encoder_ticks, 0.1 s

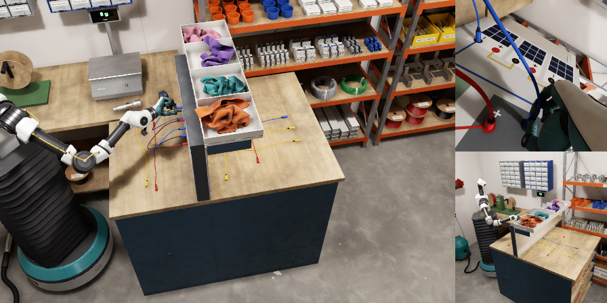R joints 14 53 89 35 -24 -65, 588 -597 265, 68 -70 -21, 72 70 0, 0, tips 17 35 103, 19 57 105, 7 43 64, -9 42 57, -22 40 52. Torso joints 408. Base. Camera -599 -1726 1691, 55 39 -73, 55 -83 -3
2213,2648,3060,2441,1774,1307,0,17,35,103,19,57,105,7,43,64,-9,42,57,-22,40,52,408,0,0,2048

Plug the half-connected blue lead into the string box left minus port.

2209,2640,3074,2353,1759,1397,5,17,32,104,19,60,106,7,43,64,-10,42,57,-22,40,52,408,0,0,2048
